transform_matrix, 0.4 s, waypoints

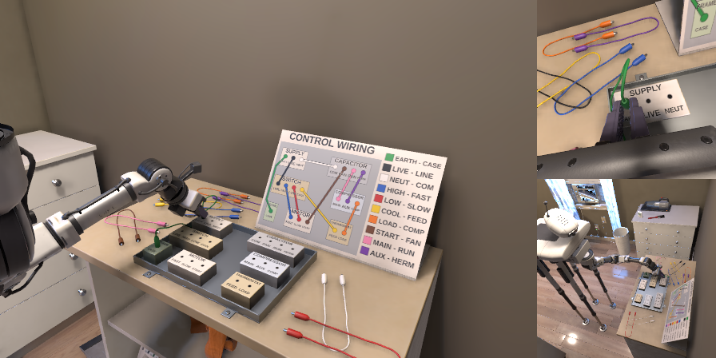R 825 223 57, 66 -1 -75, -1 -100 0, 11. Base. Camera 126 -439 560, 78 49 -39, 53 -85 1
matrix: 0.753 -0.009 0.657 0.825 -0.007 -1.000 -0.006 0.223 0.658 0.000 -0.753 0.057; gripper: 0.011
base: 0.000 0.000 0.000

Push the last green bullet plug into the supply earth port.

gripper: 0.023
base: -0.001 0.000 0.000
